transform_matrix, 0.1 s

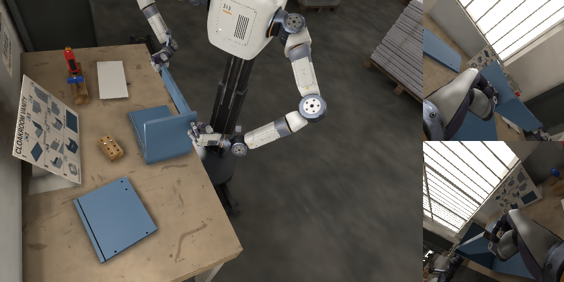R 277 -257 1109, 58 82 0, 82 -58 0, 0, tips 17 40 105, 20 51 107, 6 43 68, -10 41 61, -21 40 55. L 476 47 1089, -31 -95 5, -95 31 1, 0, tips 21 -44 80, 17 -47 124, 6 -44 75, -10 -40 66, -23 -39 60. Base. Camera 1152 382 1888, -61 -21 -76, -50 85 16
right matrix: 0.002 0.818 0.575 0.277 0.004 -0.575 0.818 -0.257 1.000 0.001 -0.005 1.109; gripper: 0.000; thumb: 0.017 0.040 0.105; index: 0.020 0.051 0.107; middle: 0.006 0.043 0.068; ring: -0.010 0.041 0.061; little: -0.021 0.040 0.055
left matrix: 0.026 -0.952 -0.306 0.476 0.048 0.307 -0.951 0.047 0.999 0.010 0.053 1.089; gripper: 0.000; thumb: 0.021 -0.044 0.080; index: 0.017 -0.047 0.124; middle: 0.006 -0.044 0.075; ring: -0.010 -0.040 0.066; little: -0.023 -0.039 0.060
base: 0.000 0.000 0.000

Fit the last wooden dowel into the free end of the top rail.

right matrix: 0.000 0.819 0.573 0.279 0.003 -0.573 0.819 -0.253 1.000 0.002 -0.003 1.109; thumb: 0.020 0.058 0.094; index: 0.024 0.035 0.096; ring: -0.011 0.041 0.061
left matrix: 0.026 -0.951 -0.308 0.473 0.049 0.309 -0.950 0.044 0.998 0.009 0.054 1.089; index: 0.017 -0.048 0.125
